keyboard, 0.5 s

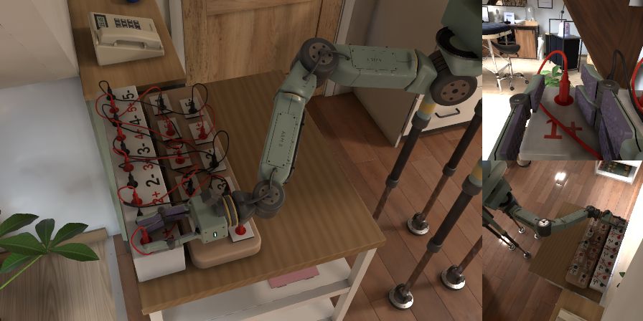R -148 803 510, -94 6 -33, -33 -4 94, 43. Base. Camera 920, 3 75 66, 100 -4 0

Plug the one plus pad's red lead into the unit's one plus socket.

> d11 r3 w5
